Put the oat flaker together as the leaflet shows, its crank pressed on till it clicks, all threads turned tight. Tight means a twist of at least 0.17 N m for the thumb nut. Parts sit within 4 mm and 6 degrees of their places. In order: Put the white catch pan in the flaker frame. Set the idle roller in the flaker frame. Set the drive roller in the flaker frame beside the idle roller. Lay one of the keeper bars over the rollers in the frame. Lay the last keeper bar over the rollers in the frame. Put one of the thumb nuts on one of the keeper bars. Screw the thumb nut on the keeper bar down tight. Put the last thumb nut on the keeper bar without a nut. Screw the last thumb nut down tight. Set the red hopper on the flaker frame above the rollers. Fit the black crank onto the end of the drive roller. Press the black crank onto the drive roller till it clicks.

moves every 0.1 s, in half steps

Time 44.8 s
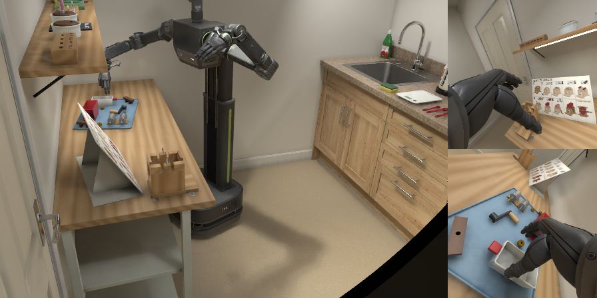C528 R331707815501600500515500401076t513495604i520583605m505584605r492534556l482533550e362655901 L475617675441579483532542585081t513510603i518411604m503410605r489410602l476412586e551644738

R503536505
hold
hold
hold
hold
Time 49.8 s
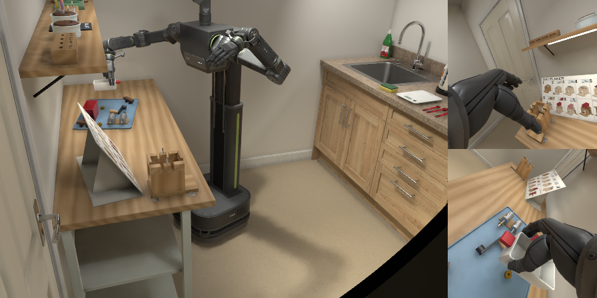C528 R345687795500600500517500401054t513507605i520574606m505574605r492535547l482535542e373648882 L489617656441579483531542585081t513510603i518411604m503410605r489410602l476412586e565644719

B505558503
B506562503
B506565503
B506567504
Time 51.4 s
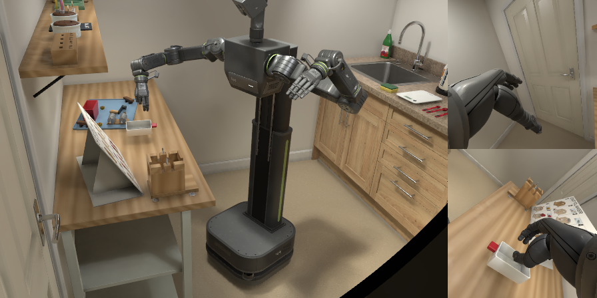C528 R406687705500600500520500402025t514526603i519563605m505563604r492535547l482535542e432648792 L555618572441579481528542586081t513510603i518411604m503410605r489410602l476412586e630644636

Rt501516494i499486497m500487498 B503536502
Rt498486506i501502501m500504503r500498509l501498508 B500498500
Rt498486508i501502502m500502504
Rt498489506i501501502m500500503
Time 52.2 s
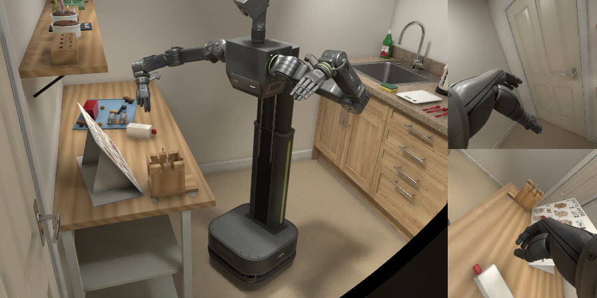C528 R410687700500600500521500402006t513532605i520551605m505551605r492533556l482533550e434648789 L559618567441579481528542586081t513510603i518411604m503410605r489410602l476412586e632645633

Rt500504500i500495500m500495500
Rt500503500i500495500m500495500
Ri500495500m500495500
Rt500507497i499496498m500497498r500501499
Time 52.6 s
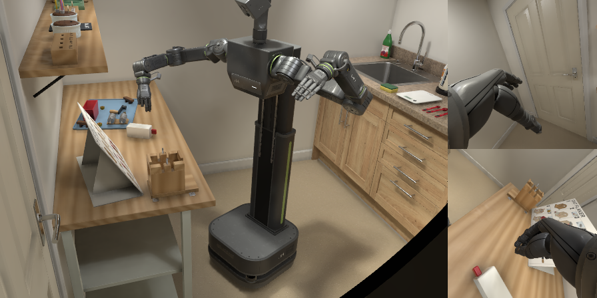C528 R409687701500600500521500402000t513536605i520545606m505545606r492533556l482533550e434648789 L559617568441579480528542586081t513510603i518411604m503410605r489410602l476412586e633644633

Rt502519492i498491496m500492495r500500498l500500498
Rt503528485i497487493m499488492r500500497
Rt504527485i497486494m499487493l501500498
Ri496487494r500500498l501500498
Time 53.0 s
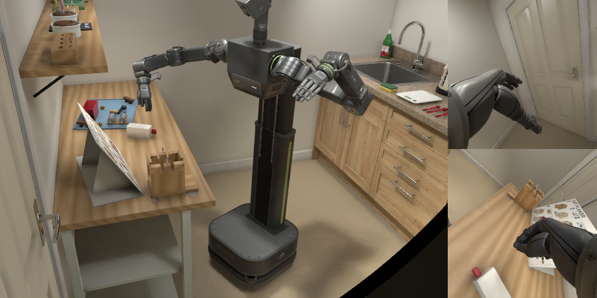C528 R410687700500600500521500402000t513543602i521541604m505543604r492533553l482533548e434648789 L560618567441579481528542586081t513510603i518411604m503410605r489410602l476412586e633644633

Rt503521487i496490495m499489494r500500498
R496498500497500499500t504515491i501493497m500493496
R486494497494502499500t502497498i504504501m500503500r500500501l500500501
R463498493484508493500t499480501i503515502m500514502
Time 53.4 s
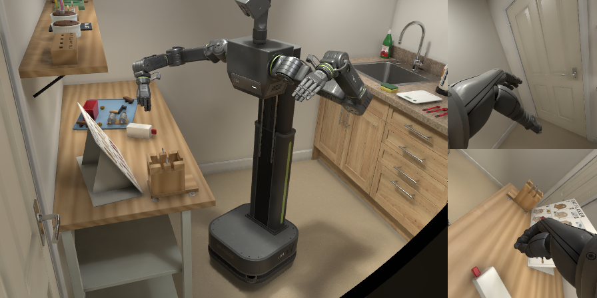C528 R409687700500600499521499402000t512544601i520542604m503543604r492533552l483533547e434648788 L559617567441579480528542586081t513510603i518411604m503410605r489410602l476412586e633644633

R431506491472514489500t499475502i502518502m500516503
R404514505452522487500r500500502l500500502
R388516524434530489500t500490501i500506500m501506500
R401522556426536494500i499501500m501502500
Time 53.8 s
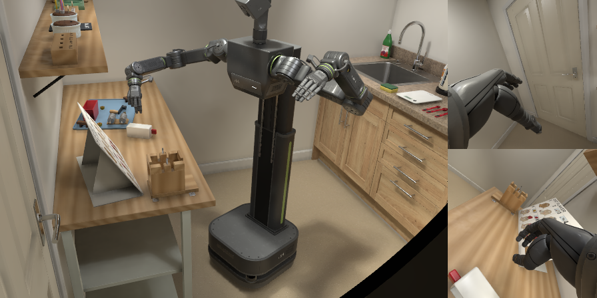C528 R397688698506597478511477403026t511520603i522559606m504558606r492533554l482533549e435652788 L559618567441579481528542586081t513510603i518411604m503410605r489410602l476412586e633644633

R427526583425538500500r500500501l500500501
R466542601429536506500m501499500e581554574
R501558612434532510500t500501500i499499499e611596566
R532582612444528511500t501501501m501499499e639638539
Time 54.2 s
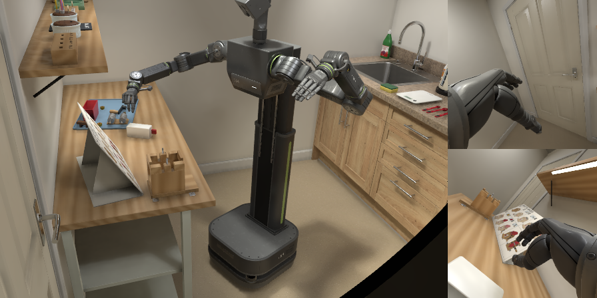C528 R388692708500583444496444417026t512520604i521559606m505559606r492533555l482533550e446660798 L559617567441579481528542586081t513510603i518411604m503410605r489410602l476412586e633645633

R553604608452524511500t501501501e653652509
R561610587465518508500e634628488
R559604558474510504500e601592478
R544576525483504503500e558556476
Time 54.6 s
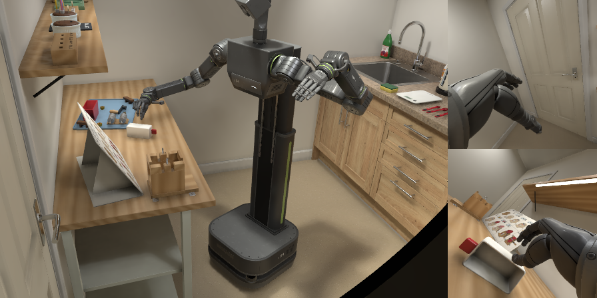C528 R396708724487565425490424436025t512521604i520558605m506558605r492533555l482533550e467681799 L560617567441579481528542586081t513510603i518411604m503410605r489410602l476412586e633644633

R526546500
R512522493496500500500
R505510492
hold
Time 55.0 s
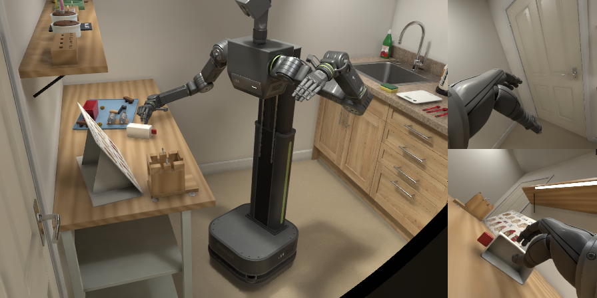C528 R399714724486561422490421439024t512521604i520558605m506558605r492533555l482533550e471685796 L559617567441579481528542586081t513510603i518411604m503410605r489410602l476412586e633644633

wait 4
R500498500
hold
hold
R499498491
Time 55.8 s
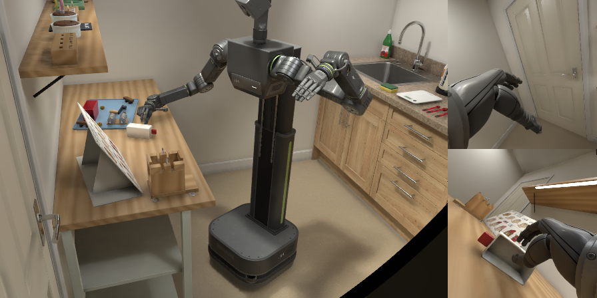C528 R399714723487561422490421439024t512521604i520558605m506558605r492533555l482533550e471685796 L560617567441579481528542586081t513510603i518411604m503410605r489410602l476412586e633644633

R497498480
R496498467
R496500460t500503500i500497500m500497500
R496500460t500505500i500495500m500495500
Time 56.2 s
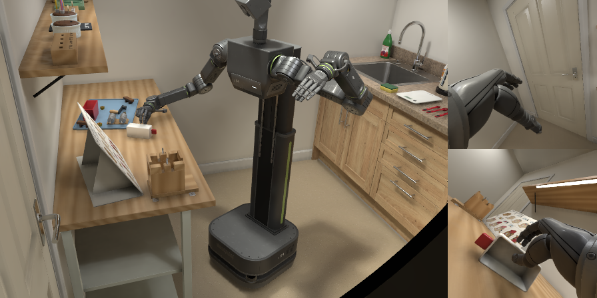C528 R399714718487561422490421439022t513522604i520556605m506556605r492533555l482533550e470686794 L560617567441579480528542586081t513510603i518411604m503410605r489410602l476412586e633644633

R495498465i500495500
R498498478t500504500i500495500m500495500
Rt500504500i500495500m500495500
Rt500504500i500495500m500495500
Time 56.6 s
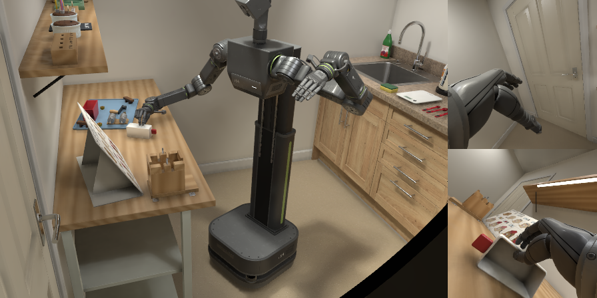C528 R398714715487561422490421439010t513527605i520550605m506550605r492533555l482533550e468687791 L559617567441579481528542586081t513510603i518411604m503410605r489410602l476412586e633644633

Rt500505500i500494500m500495500
Rt500505500i500494500m500495500
Rt500500499i500498500
Rt500505498i499497498m499497498
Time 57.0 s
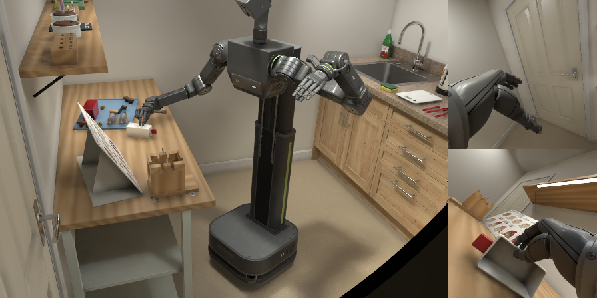C528 R398714715487561422490421440006t513528605i521547606m506547606r492533555l482533550e468687791 L560617567441579481528542586081t513510603i518411604m503410605r489410602l476412586e633644633

Rt501510497i498496498m499496497r500501498l500500498
Rt501514496i498495498m499495497r500500497
R500500500502500499500l501500498
Rt501509497i499494498m500493497r500500498l501500498
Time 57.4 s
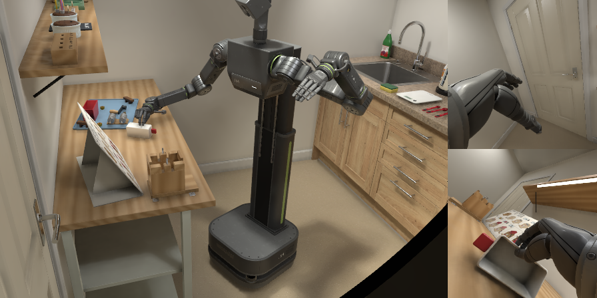C528 R398714714487561422490421439003t513532604i520547606m505548606r492533553l482533548e468687791 L560617567441579481528542586081t513510603i518411604m503410605r489410602l476412586e633644633

Ri499493497m500492496r500500498
R499502503r500500498l500500498
R499500498
R498498489m499493497r500500498l500500498
R496494479
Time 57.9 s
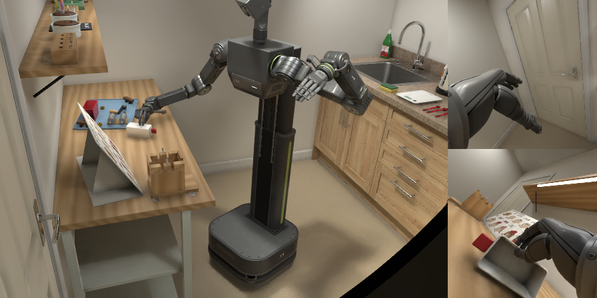C528 R398714714487562422490421439002t513532604i520546605m505547605r492533550l482533546e468687791 L560617567441579481528542586081t513510603i518411604m503410605r489410602l476412586e633644633

R496494470502500499500
R495494465504500500500r500501498l500501499
R494496464509500499500
R493498462515500498500
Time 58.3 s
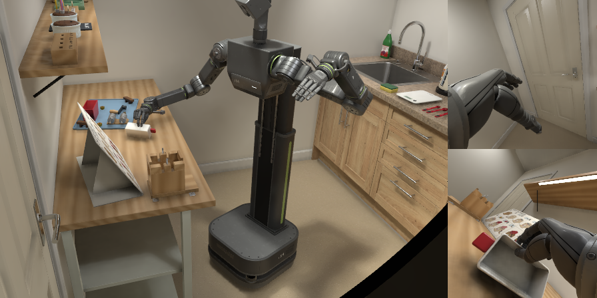C528 R397713709487563424489423438000t513533603i520545605m505545604r492534548l482534544e466687789 L560617567441579481528542586081t513510603i518411604m503410605r489410602l476412586e633644633

R493500462521500496500e466474507
R495502461527500495500r499501499l500501499e456462513
R494502464535500495500
R495504465541500494500
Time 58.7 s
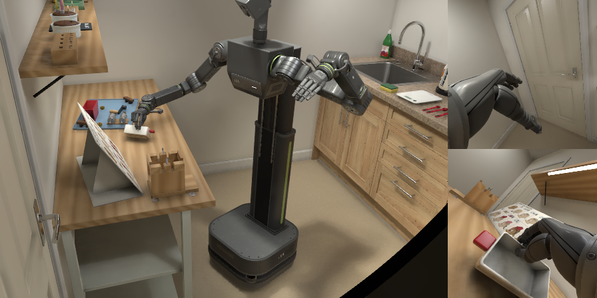C528 R396714702489573433487432428000t513533603i520545605m505545604r492535547l482535543e460682790 L559617567441579481528542586081t513510603i518411604m503410605r489410602l476412586e633644633

R494506468545500493500
R497508472547500492500
R496510474547500492500
R498510478545500493500t500507497r500501500
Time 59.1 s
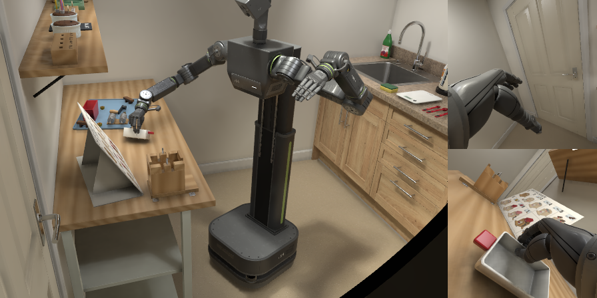C528 R395716697493588453485453413000t513533603i520545605m505545604r491535547l482535543e448671791 L559617567441579480528542586081t513510603i518411604m503410605r489410602l476412586e633644633

R496512479545502493500
R496512482545502493500
R496514482547502492500
R496516482545500493500
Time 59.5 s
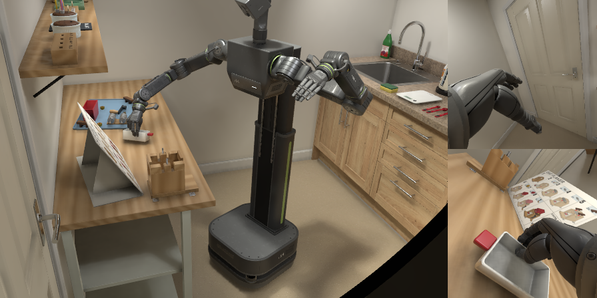C528 R395719695497597477484477404000t512533603i520545605m505545604r491536547l482535543e440663786 L559617567441579480528542586081t513510603i518411604m503410605r489410602l476412586e633644633

R495514484541502494500
R495512489533502496500
R499508491524500497500
R500504496515500498500t499507498
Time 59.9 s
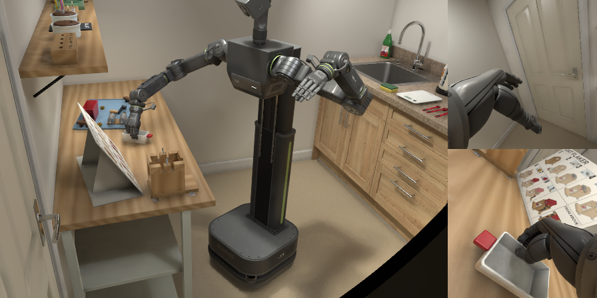C528 R394721693500600497483497402000t512533603i520545605m505545604r491536547l482535543e436663778 L559617567441579481528542586081t513510603i518411604m503410605r489410602l476412586e633645633

hold
hold
hold
hold
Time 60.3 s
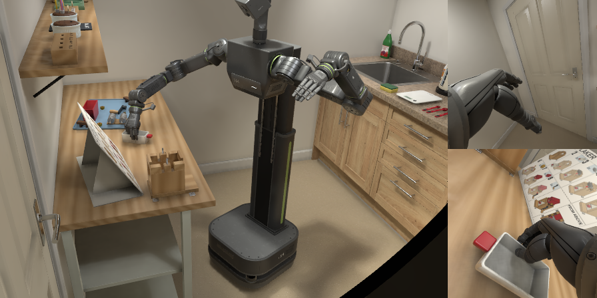C528 R394722693501600500483500401000t512533603i520545605m505545604r491536547l482535543e435663777 L560617567441579481528542586081t513510603i518411604m503410605r489410602l476412586e633645633

Rt500504499i500498499m500498499
Rt501500500i500501500m500499500
Rt500499500m500501500
Rt500498500i500502500m500502500
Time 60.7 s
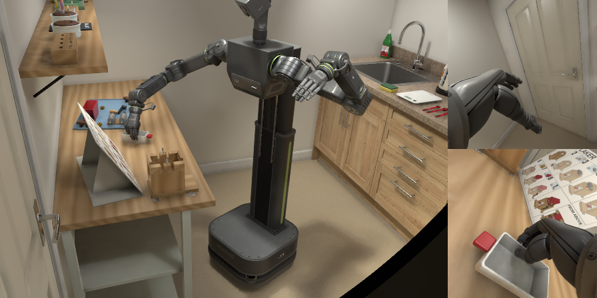C528 R394722692501600500483500401002t512532604i520546605m505546605r491536547l482535543e435663777 L559617567441579481528542586081t513510603i518411604m503410605r489410602l476412586e633645633

Rt500498500i500502500m500502500
Rt500497500i500503500m500503500
Rt500491500i500510500m500510500r500500502l500500501
Rt500485501i500515501m500515501r500499503l500498504
Rt500481501i500519501m500519501r500498506l500499503
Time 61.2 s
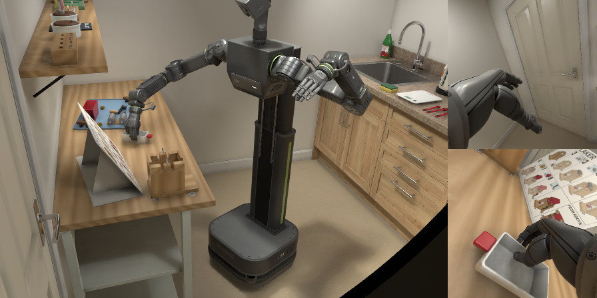C528 R394722692501600500483500401020t512523604i520556605m505556605r492535549l482534544e435663777 L559617567441579481528542586081t513510603i518411604m503410605r489410602l476412586e633645633

Rt500480500i500519500m500519500
Rt501480500i500519500m500519500r500500503l500500501
Rt501484500i500516500m500516500r500500502l500500501
Rr500500502l500500501
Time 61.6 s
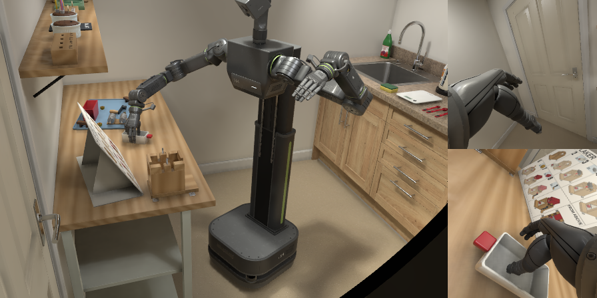C528 R394722692501600500483500401068t513499605i520580606m505579606r492534553l481534547e435663777 L559617567441579481528542586081t513510603i518411604m503410605r489410602l476412586e633645633

Rt500496500l500500501
Rl500500501
Rr500500501l501500501
Rl501499502
Rl500500501
R501494502l500500501
R501484502l500500501
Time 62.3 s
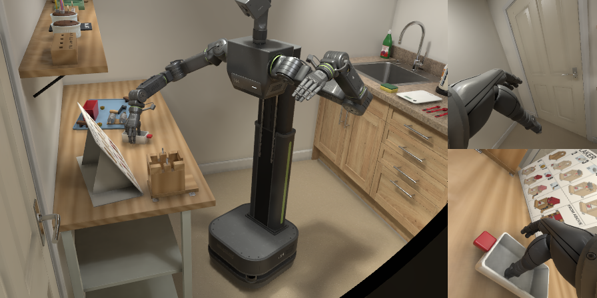C528 R394721692501600500483500401076t513495605i520584606m505584606r492534556l482533549e435663777 L559617567441579481528542586081t513510603i518411604m503410605r489410602l476412586e633645633

R501470502
R501458502
R506454506
R516458511
